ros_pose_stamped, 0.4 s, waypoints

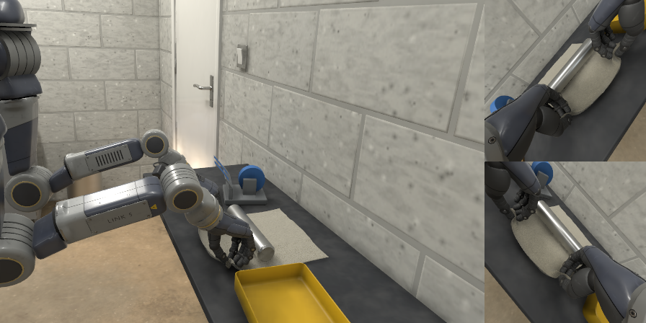R 494 -79 16, 5 1 -100, 94 35 5, 3, tips 17 43 121, 21 61 124, 4 62 124, -12 60 122, -27 62 109. L 492 105 14, 5 -2 -100, -94 33 -6, 1, tips 17 -42 121, 21 -58 123, 4 -59 123, -12 -58 121, -27 -61 109. Base. Camera 257 -754 483, 34 88 -32, 94 -34 5
right_pose: {position: {x: 0.4938, y: -0.0793, z: 0.0162}, orientation: {x: 0.571, y: 0.820, z: 0.019, w: 0.015}}
right_gripper: {position: 0.0030}
right_thumb: {thumb_x: 0.0170, thumb_y: 0.0434, thumb_z: 0.1206}
right_index: {index_x: 0.0209, index_y: 0.0607, index_z: 0.1242}
right_middle: {middle_x: 0.0044, middle_y: 0.0619, middle_z: 0.1239}
right_ring: {ring_x: -0.0123, ring_y: 0.0600, ring_z: 0.1219}
right_little: {little_x: -0.0273, little_y: 0.0624, little_z: 0.1094}
left_pose: {position: {x: 0.4923, y: 0.1053, z: 0.0143}, orientation: {x: -0.576, y: 0.817, z: -0.022, w: 0.017}}
left_gripper: {position: 0.0014}
left_thumb: {thumb_x: 0.0170, thumb_y: -0.0420, thumb_z: 0.1212}
left_index: {index_x: 0.0211, index_y: -0.0582, index_z: 0.1234}
left_middle: {middle_x: 0.0040, middle_y: -0.0586, middle_z: 0.1232}
left_ring: {ring_x: -0.0122, ring_y: -0.0581, ring_z: 0.1215}
left_little: {little_x: -0.0271, little_y: -0.0608, little_z: 0.1088}
base: {forward: 0.0000, left: 0.0000, turn_left: 0.000}

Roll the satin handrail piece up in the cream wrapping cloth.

right_pose: {position: {x: 0.4972, y: -0.0781, z: 0.0168}, orientation: {x: 0.571, y: 0.820, z: 0.018, w: 0.015}}
right_gripper: {position: 0.0000}
right_thumb: {thumb_x: 0.0188, thumb_y: 0.0622, thumb_z: 0.1117}
right_index: {index_x: 0.0202, index_y: 0.0473, index_z: 0.1196}
right_middle: {middle_x: 0.0041, middle_y: 0.0557, middle_z: 0.1221}
right_ring: {ring_x: -0.0123, ring_y: 0.0580, ring_z: 0.1219}
right_little: {little_x: -0.0273, little_y: 0.0600, little_z: 0.1094}
left_pose: {position: {x: 0.4961, y: 0.1043, z: 0.0140}, orientation: {x: -0.577, y: 0.816, z: -0.021, w: 0.017}}
left_gripper: {position: 0.0000}
left_thumb: {thumb_x: 0.0187, thumb_y: -0.0632, thumb_z: 0.1115}
left_index: {index_x: 0.0203, index_y: -0.0454, index_z: 0.1190}
left_middle: {middle_x: 0.0048, middle_y: -0.0529, middle_z: 0.1214}
left_ring: {ring_x: -0.0122, ring_y: -0.0559, ring_z: 0.1215}
left_little: {little_x: -0.0271, little_y: -0.0574, little_z: 0.1088}
